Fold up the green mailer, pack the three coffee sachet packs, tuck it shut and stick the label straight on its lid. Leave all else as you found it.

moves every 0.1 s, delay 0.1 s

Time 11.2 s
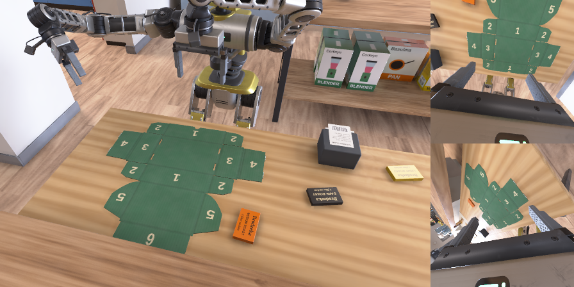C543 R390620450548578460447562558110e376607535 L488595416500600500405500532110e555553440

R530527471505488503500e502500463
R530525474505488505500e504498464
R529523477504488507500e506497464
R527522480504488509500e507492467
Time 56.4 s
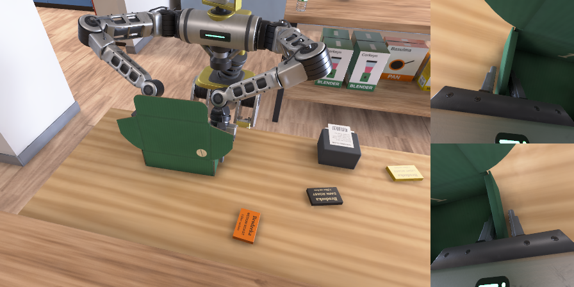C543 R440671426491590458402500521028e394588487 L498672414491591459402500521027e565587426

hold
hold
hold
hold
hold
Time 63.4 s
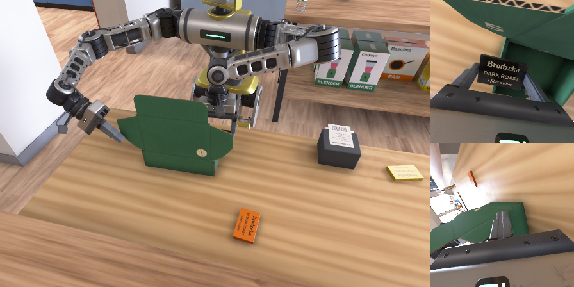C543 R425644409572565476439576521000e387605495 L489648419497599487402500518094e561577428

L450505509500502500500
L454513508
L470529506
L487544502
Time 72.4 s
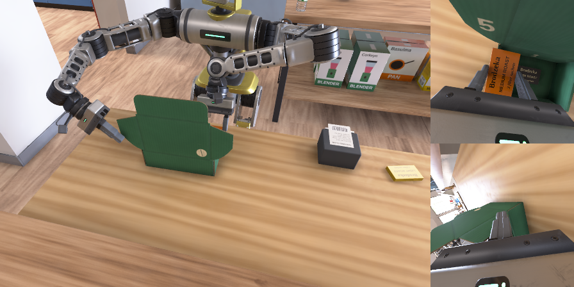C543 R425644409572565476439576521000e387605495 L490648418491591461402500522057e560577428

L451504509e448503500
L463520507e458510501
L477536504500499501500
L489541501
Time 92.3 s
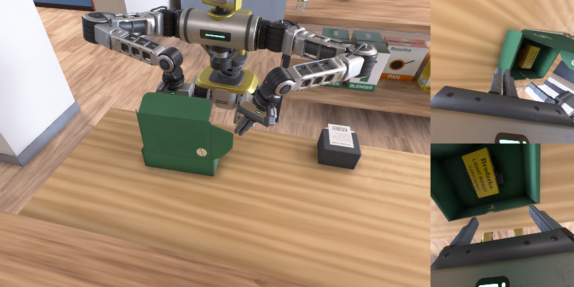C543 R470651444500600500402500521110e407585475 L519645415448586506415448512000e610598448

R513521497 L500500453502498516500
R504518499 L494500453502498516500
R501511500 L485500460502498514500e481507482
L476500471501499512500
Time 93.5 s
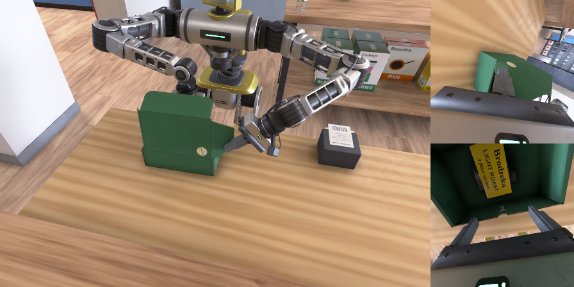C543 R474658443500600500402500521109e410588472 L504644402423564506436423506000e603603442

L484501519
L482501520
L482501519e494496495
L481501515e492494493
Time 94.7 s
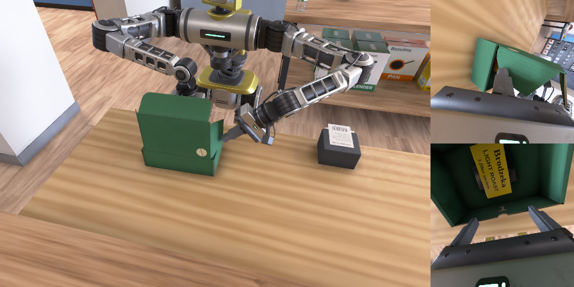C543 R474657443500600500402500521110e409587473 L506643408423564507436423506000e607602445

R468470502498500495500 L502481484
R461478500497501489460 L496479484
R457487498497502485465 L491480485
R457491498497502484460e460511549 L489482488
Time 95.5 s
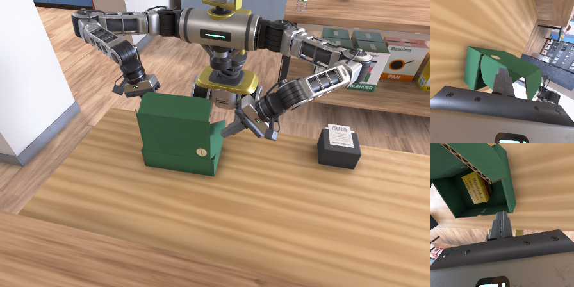C543 R438642443538592489411539523000e380593510 L501629399424564507436423506000e600598439

R466487482496503484500 L500501500
R474484472495502484500
R483483465495502484500
R490483462496502484500
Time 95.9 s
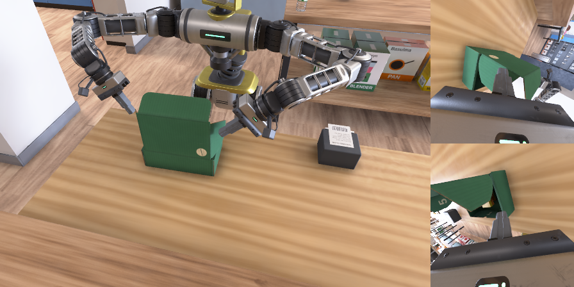C543 R425636432559579481425562523000e379597513 L501629399424564507436423506000e600598439

R498483460496502484500
R505485462496502486500
R515491472497501492500e509501478
R522497483e508498485
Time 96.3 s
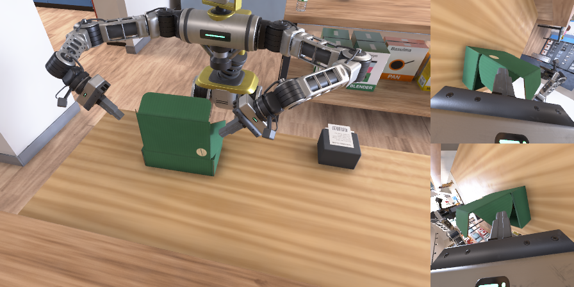C543 R426630417572565476438576521000e383599501 L501629399424564507436423506000e600598439

R517499492e504499493 L500500500
R508501496e502500498
R503500499e501499498
R501500500
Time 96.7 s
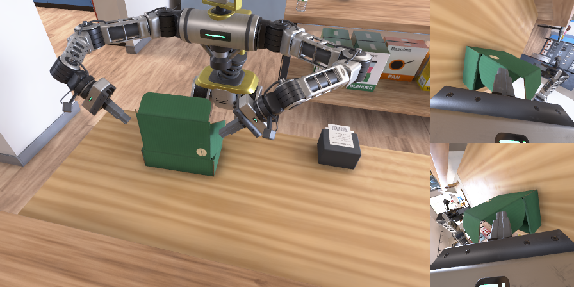C543 R432629414572565475439576520000e384599499 L501629399424564507436423506000e600598439

hold
hold
R504500502 L496500504
R510500503 L492500507
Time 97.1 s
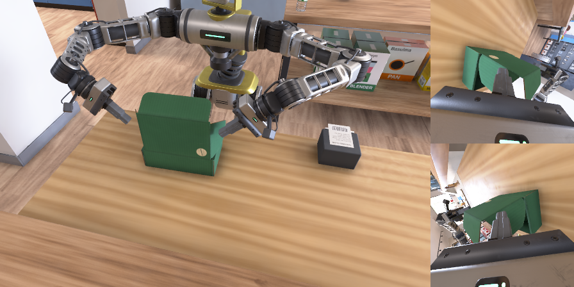C543 R432629414572565475439576521000e384599499 L501629399423564507436423505000e600598439

R515500501 L486500507
R517501498 L483500505
R513501497 L487501503
R508501499 L492501503
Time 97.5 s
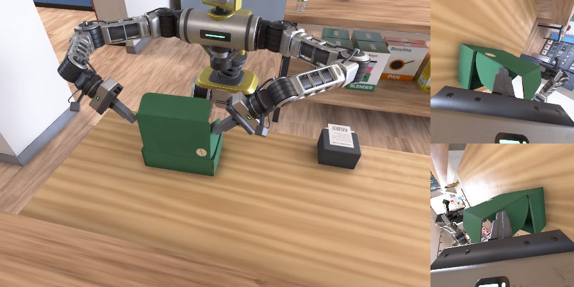C543 R438629414572565475439576521000e385599498 L495629402424564507436423506000e598598437

R506502505 L496502507
R507503512 L498503514
R509504519 L500504521
R509507523 L501507525
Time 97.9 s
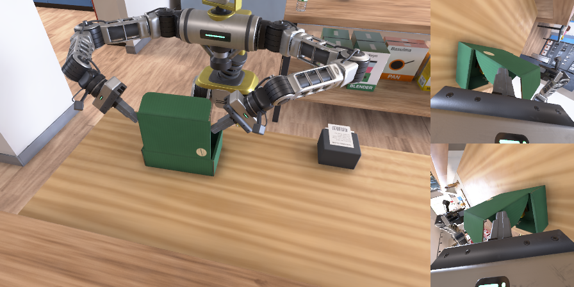C543 R439629417572565474438576521000e383599502 L496630405424564506436423506000e600598439

R510510526 L501510528
R511514529501499499500e492502521 L501514531e511500510
R511519529 L501520532
R511524528 L501524531
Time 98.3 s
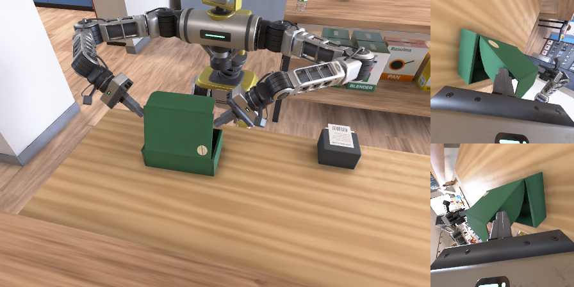C543 R442635430572565474439576521000e379600512 L498635418423564505436423506000e606598444

R510528525 L501528528
R509531522 L500531524
R509533518 L499533520
R507532514 L500532515
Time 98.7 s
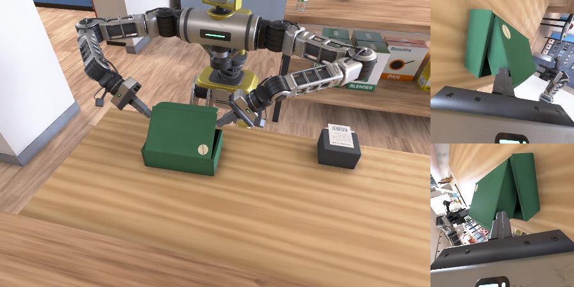C543 R444647440572565474439576521000e377604520 L500647428424564506436423506000e610602448

R500521510 L505521508
R491508506 L511508502
R481501505 L520501498
R476500505 L525500496
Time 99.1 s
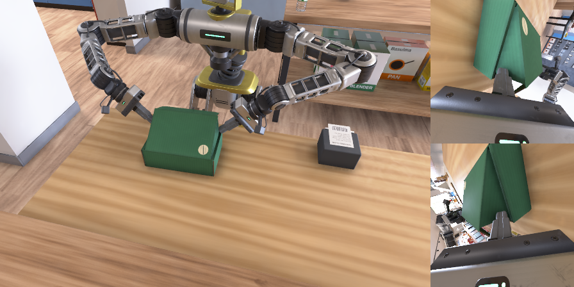C543 R442652442572564475439576521000e377606524 L503652430423564507436423506000e613603452

R481500504 L519501496
R490500502 L509500497
L503500499
hold
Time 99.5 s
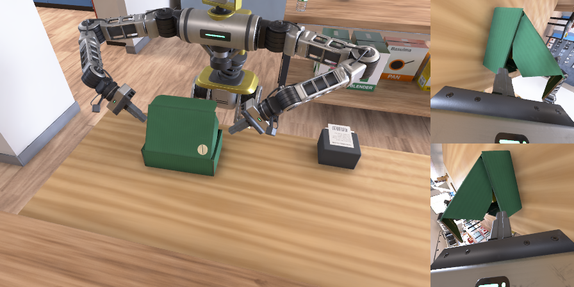C543 R435652444572564475439576521000e376606526 L510652428423564507436423506000e616603456

hold
hold
R496500479500499500500e503499479 L503483501498500493500
R492500458500498500500e508502458 L506466502496501487500
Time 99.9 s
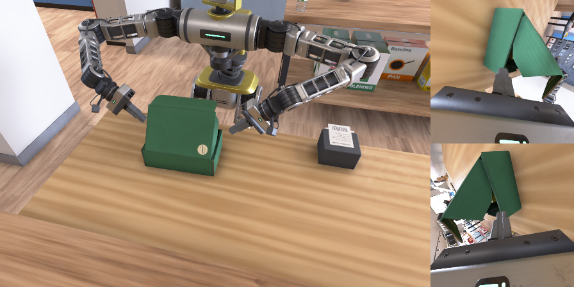C543 R434652441573564476439576520000e377606523 L511649429426567506433426507000e616602456

R491502450500497500500e512503453 L506459501495501484500
R493505451500497500500e517506452 L505459502495501484510e489479488
R495508451500497501500 L501460503495501484509
R499514453500497501500 L494462503495501484512
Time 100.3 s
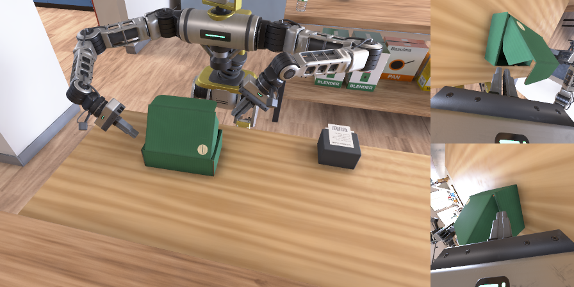C543 R431655416574565480438576517000e384608501 L513629430447585500416447514008e612593451

R512517459499498500500e529519458 L482469504496501485500
R527519469500498500500e529522467 L470477505496501485515
R538519482500498500500e523518477 L463486505495501484500
R543516491499498500500 L460494505495501484509
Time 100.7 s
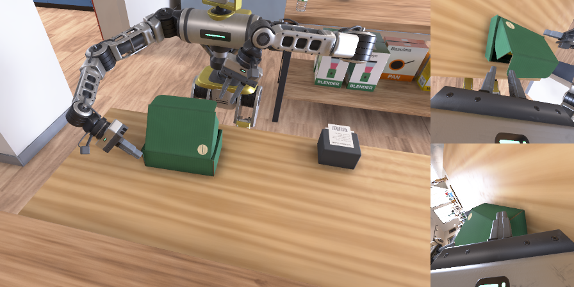C543 R441662405575564483437576515000e396616486 L502620431466594495407467517027e592580437

R538511499499498500500 L458498506495501485500
R530507503500498501500 L458498506495501485509e431472490
R516503503 L458498506495501485500
R505501501500500500500 L462498505495497486500
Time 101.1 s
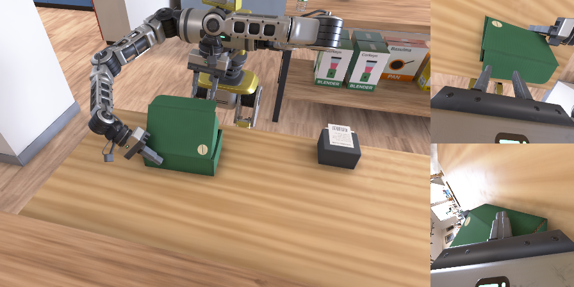C543 R454665405574565485436576513000e399618483 L481619434492599487402494519045e561568432

L476500504498479494500
L492501502501460504500
L501500500502451508500e501490505
L501500499502450508500
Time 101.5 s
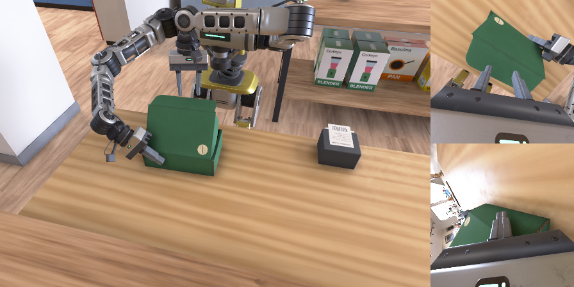C543 R454665405575565485437576513000e399619483 L477619435497599485408491461045e551563434

L499500500501449508500
L500500500501449508500
L500499500501449508500e501488508
L496500501501453508500
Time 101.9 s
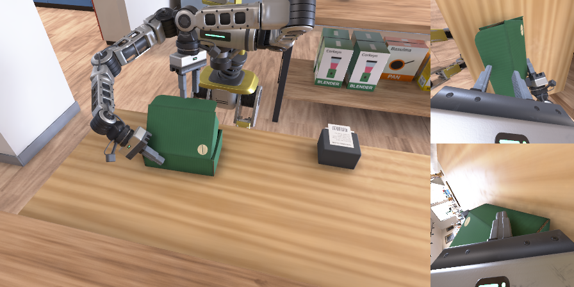C543 R454665405575565485437576513000e399619483 L477619435497599484463484409045e550559437

L478503502496471507500
L460505502491489504500
L455506503490498502500
L461506502491500502500
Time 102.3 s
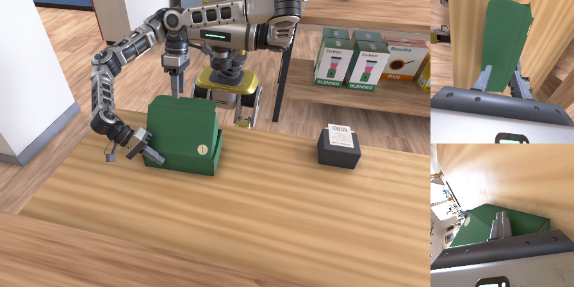C543 R454665405575565484437576513000e399619483 L463621436495596474480473406045e537557441

L478509499
L493514498
R500500500 L500523502
L502530507e495506498
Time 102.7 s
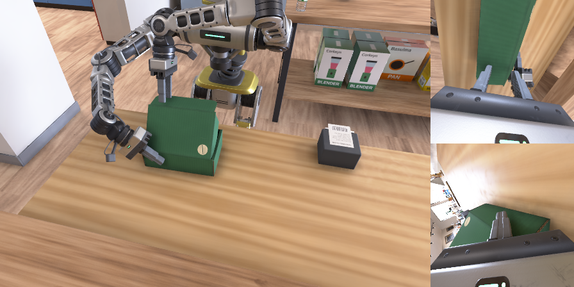C543 R454665405575565484437576513000e399619483 L458629437494595470481469407045e530559442

L501532506
L501529502
L500523497
L499516493
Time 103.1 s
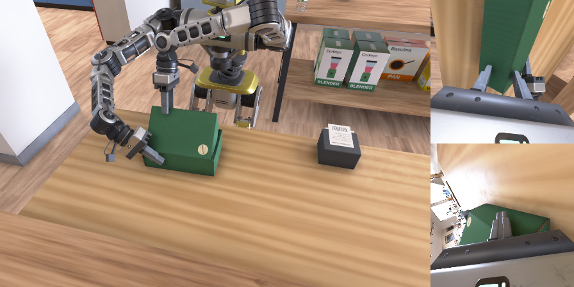C543 R454665405575565484437576513000e399619484 L458639438494595470481469407045e528563441

L499513492
L499513494
L500512497
L500510499499500500500
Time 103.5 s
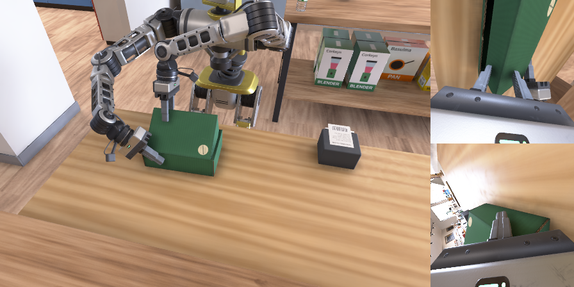C543 R454665405575565484437576513000e399619483 L457645436494595470481470407046e527566439

L500509500
L501509501
L501509503
L501510504
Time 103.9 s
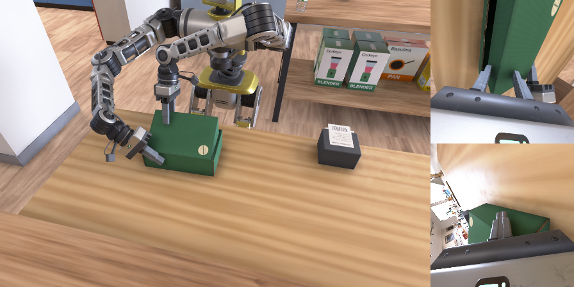C543 R454665405575565484437576513000e399619483 L458648437494595469481469407046e525566439

L501510504
L501508504
L501505502
hold
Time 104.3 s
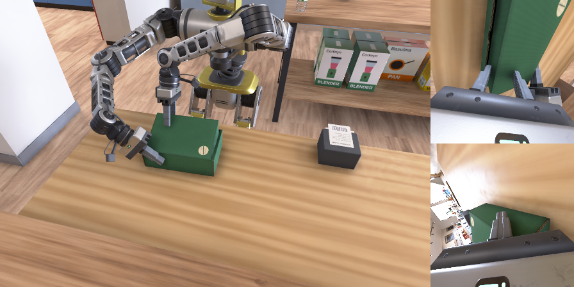C543 R454665405575565485437576513000e399619483 L458651438494595469481468407047e524567439

hold
hold
L501505504501500500508
L502510507501500500519
L502512509
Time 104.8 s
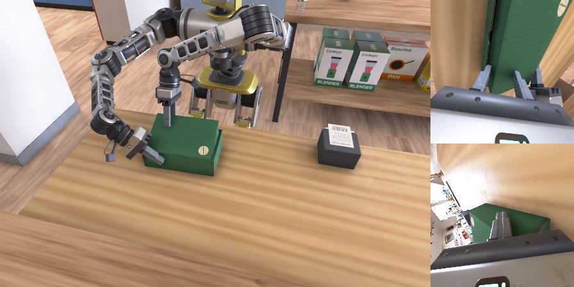C543 R454665405575565485437576513000e399619484 L458653440493595469481468407066e524568439

L502512508500500500506
L502513507
L501512505
L500510504
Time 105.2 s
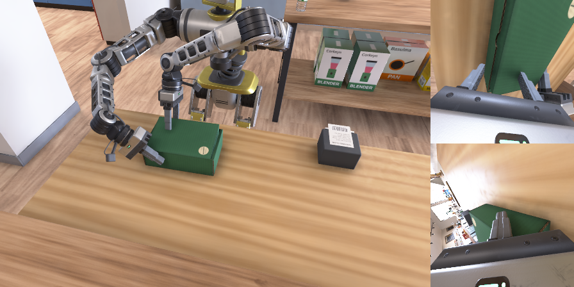C543 R454665405575565485437576513000e399619484 L459657442493595469481468407073e522570440

R498498500 L500508502
R488489498500500503500 L500507501
R477478498501500506500 L500505500
R472471501502500507500 L500503500
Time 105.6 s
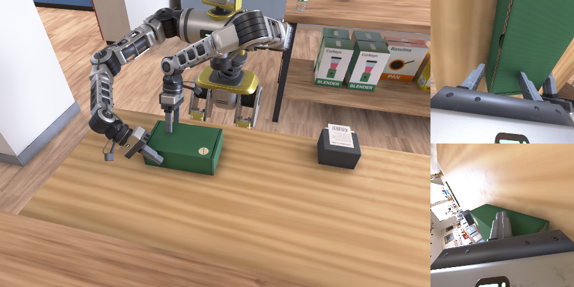C543 R450662405573567485434574513000e397615484 L459661443493595469481468407073e521571439

R472469505502500508500 L500499500
R473468507501500508500 L502483501
R476470508501500507500 L505467502e513480503
R486481506501500504500 L516465498e523476501
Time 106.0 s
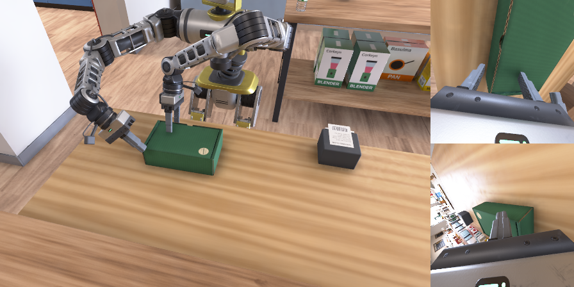C543 R438648407564575486426566515000e393605487 L460656443493595469481468407072e524567440

L528472493
L536479490
L537485491
L524492495
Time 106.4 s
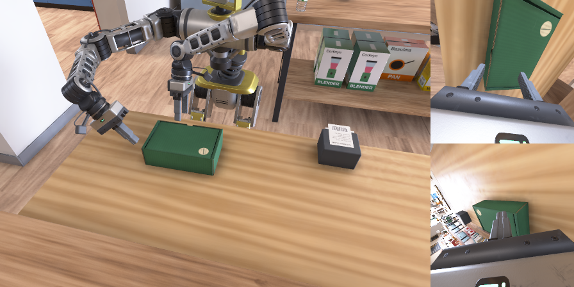C543 R436645408563577487425564516000e392604487 L472644440493595469481468407072e540560438

hold
hold
hold
B499500501
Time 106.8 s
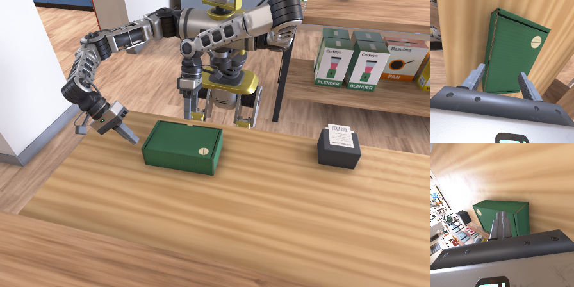C543 R436645408563577487425564516000e392604487 L476643440493595469481468407072e542559438

B493500511
B483500528
L502499500500500500500 B472499545
R502498501 B466498554
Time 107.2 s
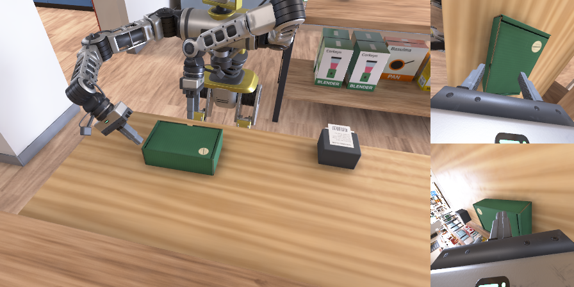C543 R444645409564577490424564512000e398604485 L483643442495595469486469406072e551559447

R501499500 B467498553
B473499543
B484500525
hold
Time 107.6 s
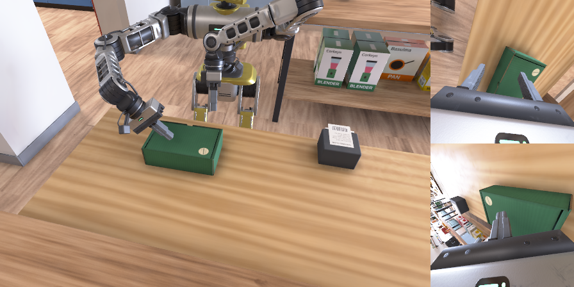C543 R466645414564577500423564500000e408604482 L499643453500595468500468405072e564559465

R498501499 L498501499
hold
hold
hold
